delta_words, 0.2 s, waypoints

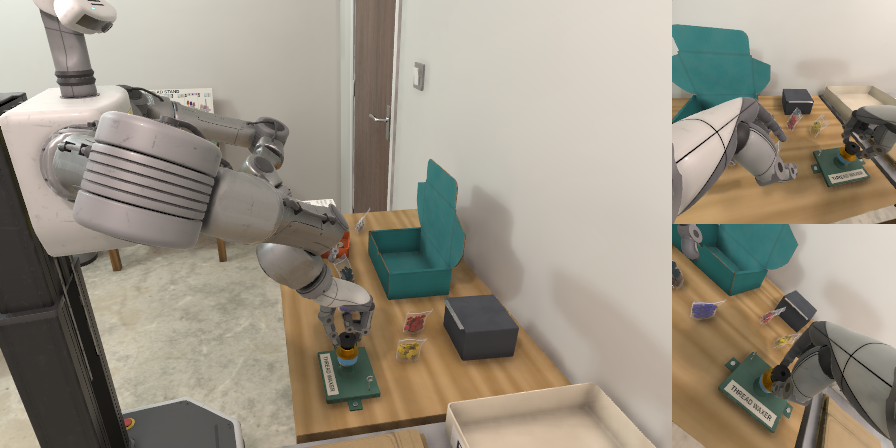R 16 542 668, -1 100 1, 95 0 32, 12, tips 15 31 134, 16 72 135, 7 47 74, -11 44 65. L -42 474 847, 16 78 -61, -97 0 -25, 24, tips 14 -23 134, 17 -79 135, 7 -47 80, -11 -44 71. Base. Camera 636, 0 42 91, 100 1 0

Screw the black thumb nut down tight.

R right 1 cw 51 close 12t502524492i504477492m500500495r500501497 L right 1 tipaway 0 close 1t500501500i500500500m500500500r500500499 B500500500
